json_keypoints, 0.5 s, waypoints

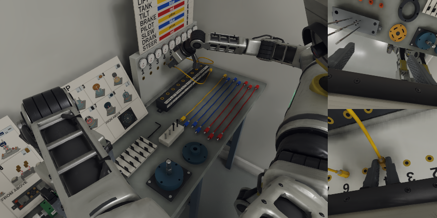R 650 -299 164, 64 -3 -77, 5 100 0, 15. L 387 406 317, 0 0 -100, 0 -100 0, 110. Base. Camera 117 502 735, 45 -60 -67, -82 -57 -4
{"right": {"points": [574.0, -295.5, 256.7, 649.7, -316.4, 164.3, 651.3, -281.5, 164.3]}, "left": {"points": [386.9, 405.7, 437.1, 387.0, 340.7, 317.1, 386.9, 470.7, 317.1]}, "base": [0.0, 0.0, 0.000]}

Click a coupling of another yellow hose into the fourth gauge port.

{"right": {"points": [582.0, -294.1, 257.0, 657.2, -308.2, 164.0, 658.3, -288.0, 164.0]}, "left": {"points": [386.6, 405.7, 437.1, 386.7, 340.7, 317.1, 386.7, 470.7, 317.1]}, "base": [0.2, 0.0, 0.000]}
